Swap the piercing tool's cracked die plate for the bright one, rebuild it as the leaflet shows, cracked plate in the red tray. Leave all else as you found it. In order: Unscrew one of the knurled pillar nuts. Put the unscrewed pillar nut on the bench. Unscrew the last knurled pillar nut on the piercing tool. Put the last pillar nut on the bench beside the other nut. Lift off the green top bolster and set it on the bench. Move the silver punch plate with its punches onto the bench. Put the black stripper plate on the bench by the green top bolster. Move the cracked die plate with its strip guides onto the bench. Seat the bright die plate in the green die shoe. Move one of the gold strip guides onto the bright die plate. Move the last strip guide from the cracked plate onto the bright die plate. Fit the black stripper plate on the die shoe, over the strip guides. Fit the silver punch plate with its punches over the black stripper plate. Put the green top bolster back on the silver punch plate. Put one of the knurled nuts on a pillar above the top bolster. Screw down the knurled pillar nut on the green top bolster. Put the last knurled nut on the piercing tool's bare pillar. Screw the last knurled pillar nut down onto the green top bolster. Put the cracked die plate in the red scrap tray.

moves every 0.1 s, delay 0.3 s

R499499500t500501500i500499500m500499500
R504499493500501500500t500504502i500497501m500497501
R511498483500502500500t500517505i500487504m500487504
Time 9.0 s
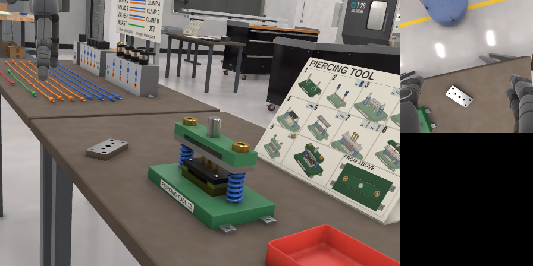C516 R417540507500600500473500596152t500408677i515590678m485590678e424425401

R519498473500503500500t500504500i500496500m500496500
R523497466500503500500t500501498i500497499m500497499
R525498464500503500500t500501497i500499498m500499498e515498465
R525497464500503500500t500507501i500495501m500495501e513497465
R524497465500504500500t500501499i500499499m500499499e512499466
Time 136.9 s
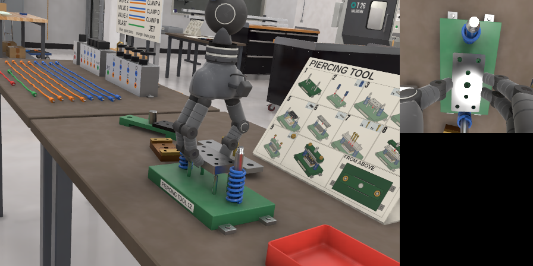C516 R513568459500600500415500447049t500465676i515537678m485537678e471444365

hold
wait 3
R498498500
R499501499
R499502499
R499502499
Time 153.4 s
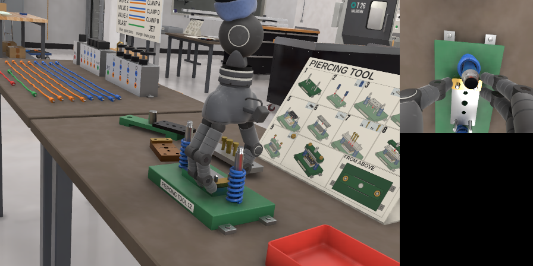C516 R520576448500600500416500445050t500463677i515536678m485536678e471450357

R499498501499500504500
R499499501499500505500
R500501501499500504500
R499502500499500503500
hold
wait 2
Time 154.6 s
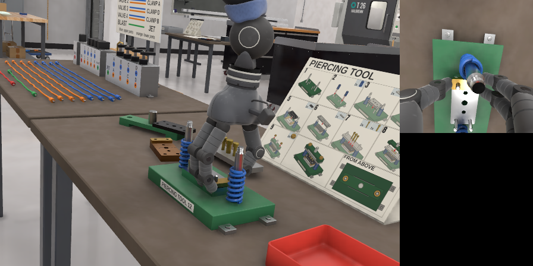C516 R520576448493600499416494445050t500463676i515536678m485536678e472451360

Rt500502500i500499500m500498500
Rt500499500i500501500m500501500
Rt500498500i500502500m500502500
Rt500497500i500503500m500504500
Rt500496500i500504500m500505500
Rt500494500i500506500m500505500
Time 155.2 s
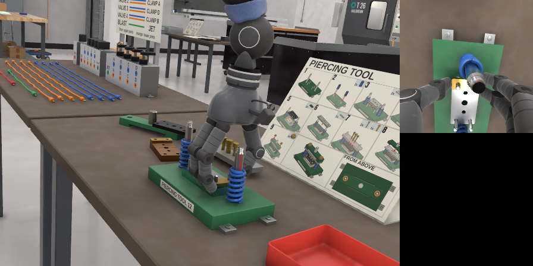C516 R520576448493600499416494445053t500462677i515537678m485537679e472451360

hold
Ri500503500
hold
R499496500
R498485501500501500500
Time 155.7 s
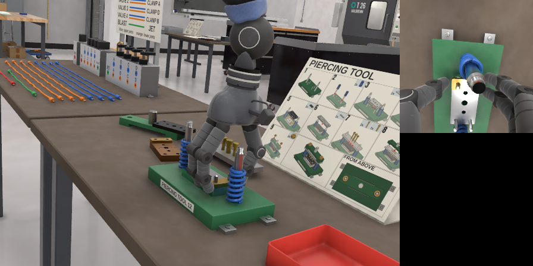C516 R520576448493600499416493445065t500456677i515543678m485543679e472451360

R497473504500502500500
R493462510500502499500
R490457517499502499500
R486459526499503499500e495479519
R483464534
R480473540500502500500
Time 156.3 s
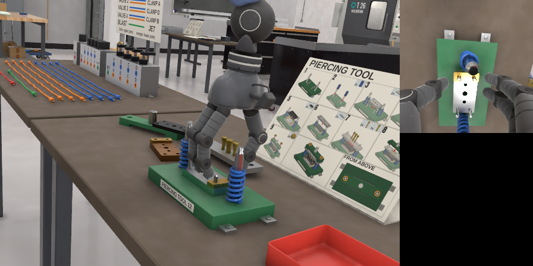C516 R519567450493600500415494447066t500455677i515543678m485543679e471447360

R478479545500503499500
R476486547500503499500e502494536
R475490549500503499500e500492539
R474493549500503499500e495484543
R474495549500503499500e494487543
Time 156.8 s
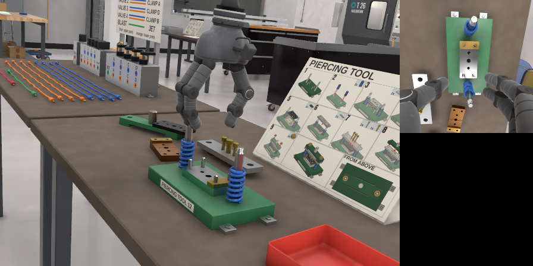C516 R511551468495600499413495451066t500455677i515543678m485543679e469438372

R475495549e497495541
R476498548501503500500e499503539
R476501548501503499500
R476505547501503499500
R476510547501502499500
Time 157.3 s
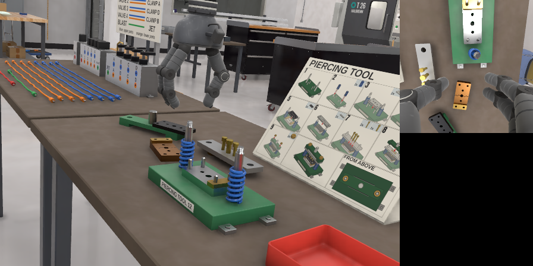C516 R500548494497600499410497456066t500455677i515543678m485543679e468432394

R477517544501503499500
R480525538e501518537
R484531531501502499500e502521532
R488537523501503499500e505527525
R491541516501503499500e506529519
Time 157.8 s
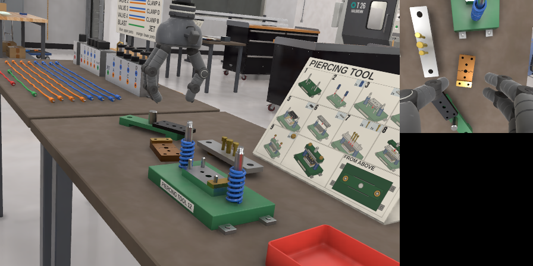C516 R490551516498600499409498460066t500455677i515543678m485543679e468436415

R494537509501502499500
R496528504
R498514501501501499500
hold
hold
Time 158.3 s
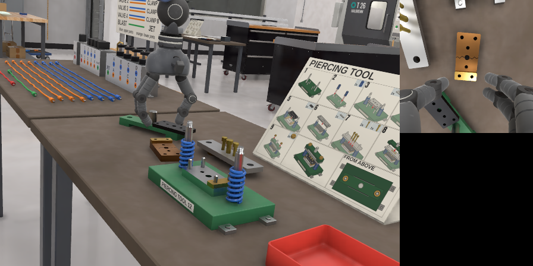C516 R484570529499600500407499464066t500455677i515543678m485543679e470447427

hold
R500507501
R501516502
R501519502
R500514501
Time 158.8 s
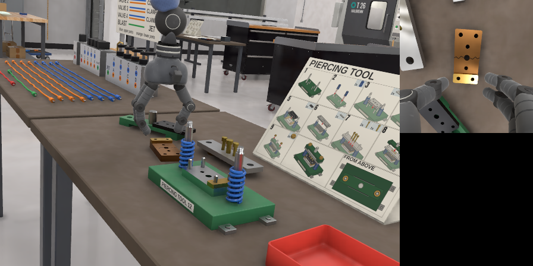C516 R484576530500600500406500465066t500455677i515543678m485543679e471450427

R498507500
R498501500
hold
Rt500504500i500495500m500495500
Rt500507500i500494500m500494500
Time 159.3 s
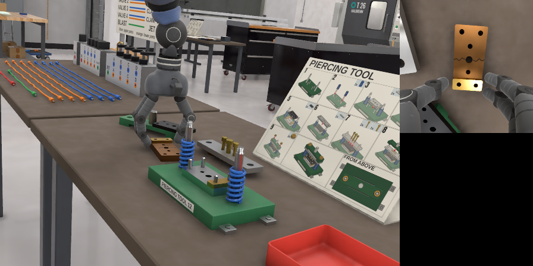C516 R485583530500600500406500465066t500455677i515543678m485543679e472455429

Rt500504499i500497499m500497499
Rt500503500i500497500m500497500
Rt500505500i500495500m500494500
Rt500504500m500495500
Rt500505500i500499500m500499500
